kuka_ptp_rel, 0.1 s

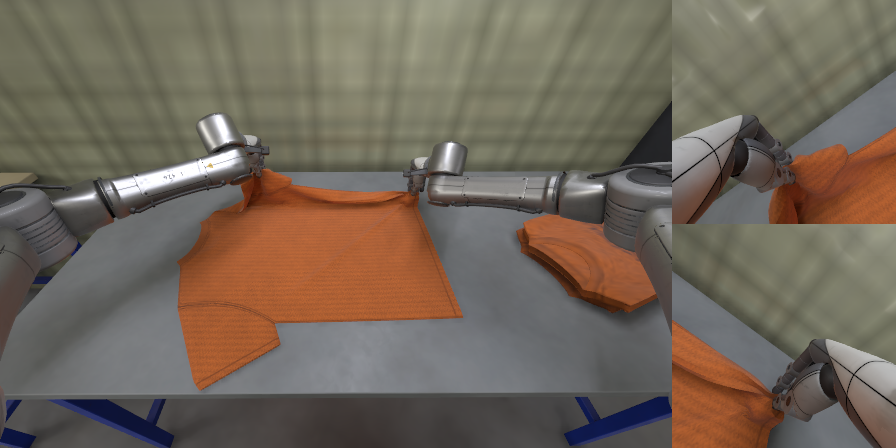R joints 76 50 -92 79 40 -41 78, 851 -244 864, 18 0 -98, 98 0 18, 0, tips 17 41 135, 24 56 136, 3 53 136, -11 51 131. L joints 68 50 -67 87 38 -57 64, 838 227 939, 22 0 -98, -98 0 -22, 0, tips 17 -43 135, 26 -57 136, 4 -55 136, -11 -52 132. Torso joints 659. Base. Head 0 42. Camera 141 0 1364, 74 0 -67, 0 -100 0

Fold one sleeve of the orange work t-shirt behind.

R: PTP_REL {A1 -1.16, A2 1.36, A3 0.60, A4 2.57, A5 -4.33, A6 -0.86, A7 2.94}
L: PTP_REL {A1 -1.38, A2 0.65, A3 0.26, A4 2.04, A5 -2.68, A6 -0.14, A7 1.81}
L: GRIP(0.6)
